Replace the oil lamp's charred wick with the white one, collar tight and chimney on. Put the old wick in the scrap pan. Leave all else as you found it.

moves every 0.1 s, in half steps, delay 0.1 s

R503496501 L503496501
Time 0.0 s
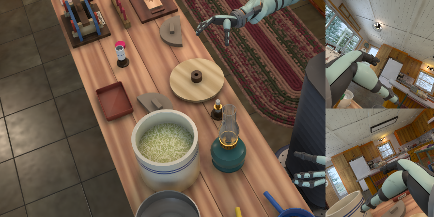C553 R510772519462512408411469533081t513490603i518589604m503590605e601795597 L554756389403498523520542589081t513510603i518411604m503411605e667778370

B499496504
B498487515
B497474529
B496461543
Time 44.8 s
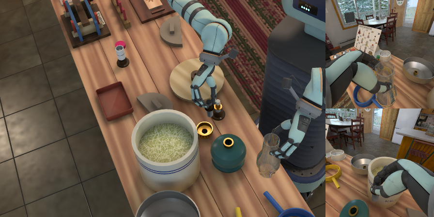C553 R499771457526581448411500455012t513527604i518551605m503553605e480738565 L543761408436577502502499600036t513486604i517437606m504438606e620783438

R412476563506510504500
R411488565508510504500
R411498565508512504500
R411506565506512504500
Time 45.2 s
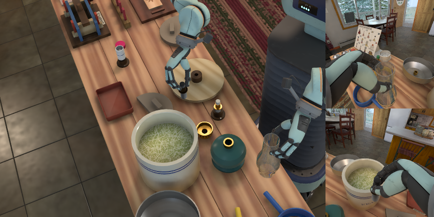C553 R479766470520585450407500463012t513527604i518551605m503553605e480733580 L543761408436577502502499600036t513486604i517437606m504438606e620783438

R411512565507512502500e503494525
R411520565507512502500e503494520
R412528563508510504500
R416534561508510504500
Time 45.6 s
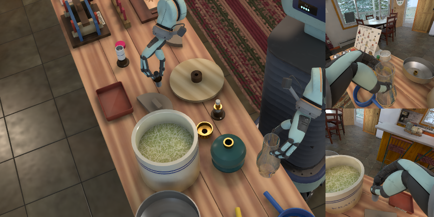C553 R460770484514587454404500471012t513527604i518551605m503553605e482731591 L543761408436577502502499600036t513486604i517437606m504438606e620783438

R419540562507512502500
R420546560507512502500
R423552557507512502500
R427560555508512504500
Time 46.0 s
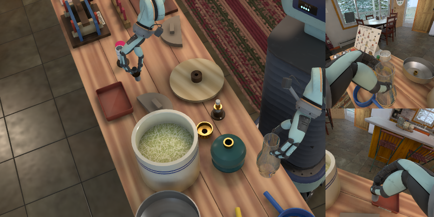C553 R442779497510590458402501479012t513527604i518551605m503553605e483733595 L543761408436577502502499600036t513486604i517437606m504438606e620783438

R430564552508512504500
R435572548507510502500
R440578546507510502500
R449582540505512502500
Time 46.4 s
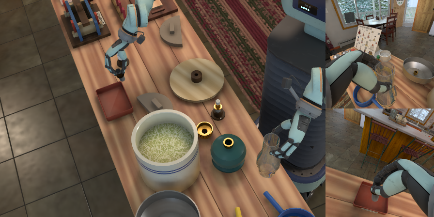C553 R426795507506592462401501487012t513527604i518551605m503553605e482739594 L543761408436577502502499600036t513486604i517437606m504438606e621783438

R461580532505510502500
R474562521505508502500
R486542514
R495520508
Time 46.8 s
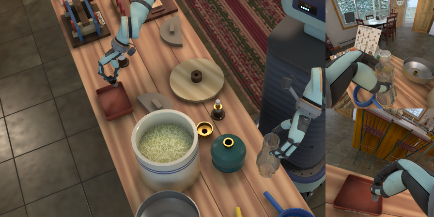C553 R418810513503594466400500493012t513527604i518551605m503553605e482747591 L543761408436577502502499600036t513486604i517437606m504438606e621783438

R500506504500502500500t502507498i499495498
R501500504
hold
R501500502t500504499i500497499m500497499
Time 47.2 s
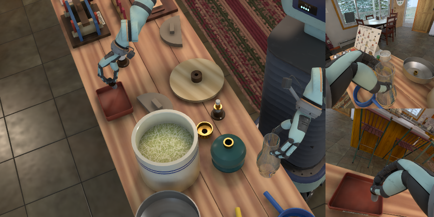C553 R417812514502594466400500494012t514527604i517551605m503552605e482747591 L543761408436577502502499600036t513486604i517437606m504438606e621783438

R499508498504500500500
R498516494509500501500
R496530489518500502500t499505499e493522436
R496540484527500503500
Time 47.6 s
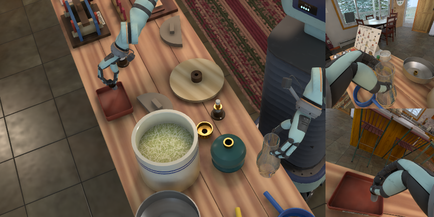C553 R417814512502596471400500494012t514526604i518551605m503552605e481749585 L543761408436577502502499600036t513486604i517437606m504438606e621783438

R498542484529500502500
R501540485529500502500t500507498
R504532482527500503500t500508498i500496499
R505526479524500502500m501497499
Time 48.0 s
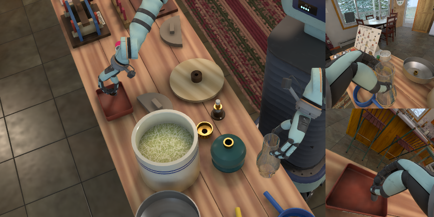C553 R416824509501600492400500494012t513527604i518551605m503552605e481754572 L543761408436577502502499600036t513486604i517437606m504438606e621783438

R506524481520500501500
R506524481514500503500
R505526485510500503500
R505524490507500502500
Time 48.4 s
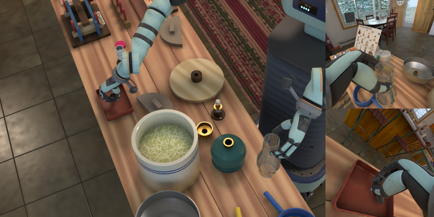C553 R417829504500600506400500494012t513527604i518551605m504552605e483759560 L543761408436577502502499600036t513486604i517437606m504438606e621783438

R506520493
R506512498502500499500
R503504503
hold
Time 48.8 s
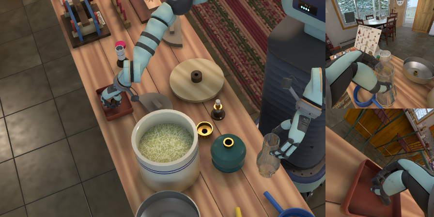C553 R417833502500600510400501494013t513527605i518551605m504552605e485761556 L543761408436577502502499600036t513486604i517437606m504438606e621783438

Lt501489498i500508498m500504498
hold
Rt500506498i499497499m500498499
R505500507498498501500t500502500i500499500m500499500
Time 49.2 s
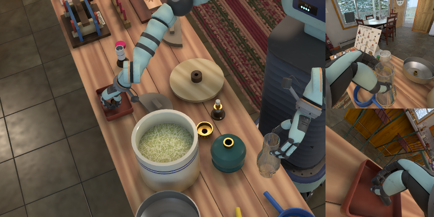C553 R417833502500600510400500494013t513527604i518551605m504552605e485761556 L543761408436577502502499600036t513486604i518437605m504439605e621783438

R505500507498496501500t500499500i500501500m500501500
R504498505t500499500m500501500
Rt500498500i500502500m500502500
Rt500498500i500503500m500503500
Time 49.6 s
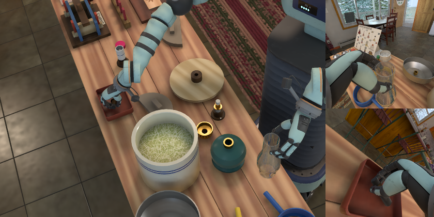C553 R417834502499600509400500492015t513525605i518553605m504553605e485761556 L543761408436577502502499600036t513486604i518437605m504439605e621783438

Rt500494500i500506500m500506500
R504490505t500492500i500508500m500508500
R506480504i500507500
R510470505498498501500
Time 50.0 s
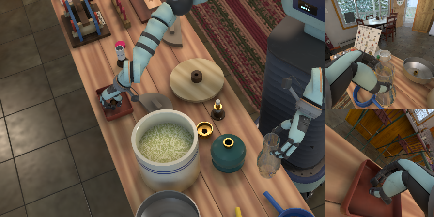C553 R417832501499600509400500492028t513519605i518559605m504560605e484760557 L543761408436577502502499600036t513486604i518437605m504439605e621783438

R519462506496496500500
R544462503490492497500
R566466501484488497500e488472547
R584470503480484497500
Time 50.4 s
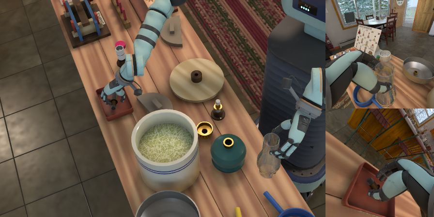C553 R424825501499600504401500488033t513516605i518562605m504562605e481754570 L543761408436577502502499600036t513486604i518437605m504439605e620783438

R595474503476480494500
R597476502478480491500
R596478500478480491500
R596480500478480491500
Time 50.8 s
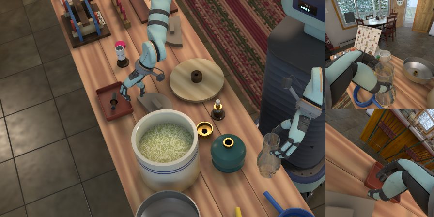C553 R444819500503599487404500473033t513516605i518562605m504562605e481749585 L543761408436577502502499600036t513486604i518437605m504439605e620783438

R598480500478480491500
R598482500477480489500
R596484500478480487500
R596486500478480487500e503504507
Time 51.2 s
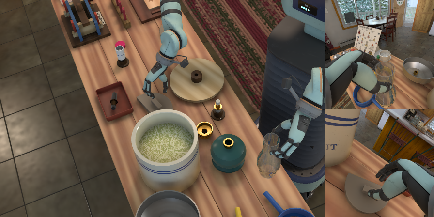C553 R466814498512595472409500459033t513516605i518562605m504562605e483747594 L543761408436577502502499600036t513486604i518437605m504439605e620783438

R596486498479480489500
R597488498480480486500
R598490500480480486500
R592492500480482486500
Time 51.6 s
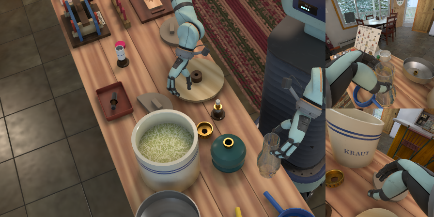C553 R488811497525589461416500446033t513516605i518562605m504562605e484748599 L543761408436577502502499600036t513486604i518437605m504439605e620783438

R584494501482484485500
R565496501488486490500
R541498502491490493500
R518502504
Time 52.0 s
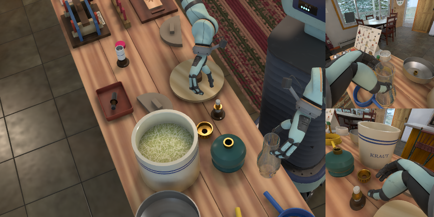C553 R505809496537581455422500437033t513516605i518562605m504562605e486752601 L543761408436577502502499600036t513486604i518437605m504439605e620783438

hold
R500500504
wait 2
R500500504
Lm500502500
R498502505
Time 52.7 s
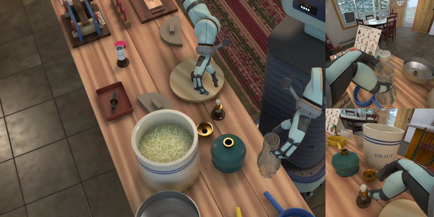C553 R506809495538580454423500436033t513516605i518562605m504562605e486753601 L543761408436577502502499600036t513486604i518437605m504439605e620783438

hold
hold
hold
R504510499t500503500
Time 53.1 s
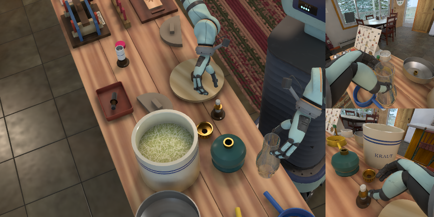C553 R506810496538580454423500436033t513516605i518562605m504562605e486753601 L543761408436577502502499600036t513486604i518437605m504438605e620783438

R510520492t500507499i500497500m500498500
R516534485t500503500i500498500e497546456
R521542482t500503500i500499500m500499500
R519538482t500506499i500497500m500498500
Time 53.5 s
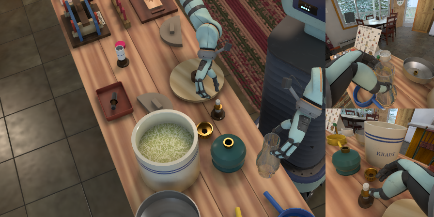C553 R509815492538580454423500436027t513521604i518560605m504561605e486761597 L543761408436577501502499600036t513486604i518437605m504438605e620783438

R517532487t500499500i500499500
R510520492
R506510498
hold
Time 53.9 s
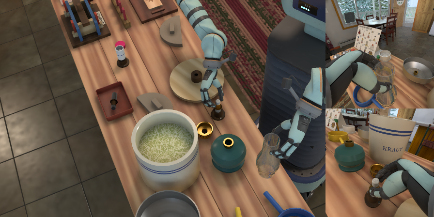C553 R512821489538580454423500436026t513521604i518559605m504559605e488767594 L543761408436577502502499600036t513486604i518437605m504438605e620783438

R499502503
hold
hold
Rt500502500i500498500m500497500
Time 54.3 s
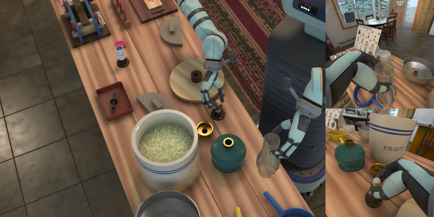C553 R512822489538580454423500436027t513520604i518559605m504559605e488767594 L543761408436577502502499600036t513486604i518437605m504438605e620783438

Rt500505500i500496500m500495500
Ri500496500
Rt500504500i500496500m500495500
Rt500504500i500496500m500495500
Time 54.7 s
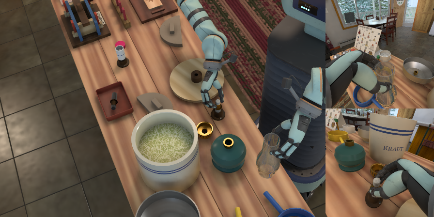C553 R512822489538580454423500436019t513524604i518556605m504555605e488767594 L543761408436577502502499600036t513486604i518437605m504438605e620783438

Rt500504500i500495500m499495500
Rt499499500i500495500m499500500
Ri500495500
Rt500505499i500499499m500498499
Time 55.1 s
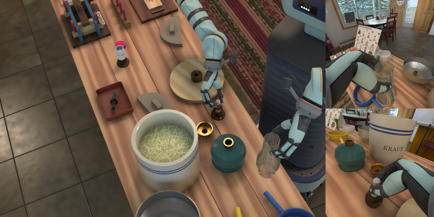C553 R512822489538580454423500436015t513524605i518551606m503552606e488767594 L543761408436577502502499600036t513486604i518437605m504438605e620783438

Rt501511498i500498499m501496499
R501498504t501508498i500500499m500497499
R501492504t500505499
R500482504i499497499m500497499
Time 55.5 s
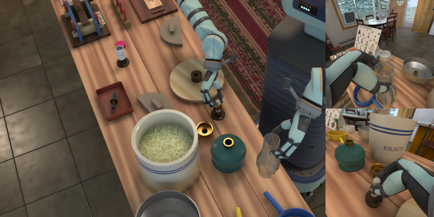C553 R512821489538580454423500436013t513527605i518552605m503552605e487767594 L543761408436577502502499600036t513486604i518437605m504438605e620783438

R500466504t500506499i499496499
R501452502t500506498
R502444493500498500500
R503440480500496500500e481468454
